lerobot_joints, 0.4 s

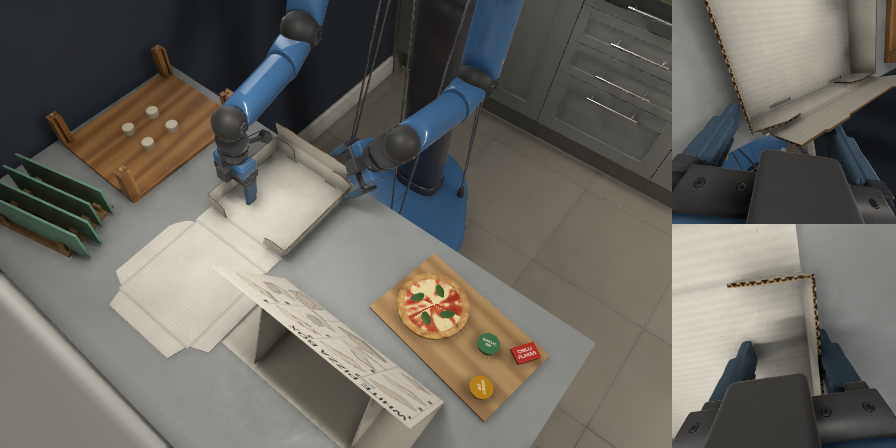R joints -14 28 65 -2 -91 12, 599 -96 16, 6 -3 -100, 2 -100 3, 66. L joints 1 -4 110 37 -97 -15, 431 92 66, 12 -60 -79, -39 -77 51, 94. Torso joints 712. Base. Camera 1082 635 1109, -42 -37 -83, -64 76 -1
{"right_j1.pos": -13.7, "right_j2.pos": 28.3, "right_j3.pos": 65.5, "right_j4.pos": -2.1, "right_j5.pos": -91.1, "right_j6.pos": 12.4, "right_grip.pos": 70, "left_j1.pos": 1.5, "left_j2.pos": -4.2, "left_j3.pos": 110.0, "left_j4.pos": 37.0, "left_j5.pos": -96.5, "left_j6.pos": -14.5, "left_grip.pos": 100, "t1.pos": 711.7, "forward.pos": 0.0, "left.pos": 0.0, "turn_left.pos": 0.0}

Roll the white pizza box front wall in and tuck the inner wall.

{"right_j1.pos": -14.1, "right_j2.pos": 28.5, "right_j3.pos": 63.0, "right_j4.pos": -3.4, "right_j5.pos": -89.7, "right_j6.pos": 12.7, "right_grip.pos": 70, "left_j1.pos": -4.9, "left_j2.pos": 2.5, "left_j3.pos": 103.4, "left_j4.pos": 28.0, "left_j5.pos": -94.7, "left_j6.pos": -9.2, "left_grip.pos": 99, "t1.pos": 711.0, "forward.pos": 0.1, "left.pos": -0.1, "turn_left.pos": 0.0}
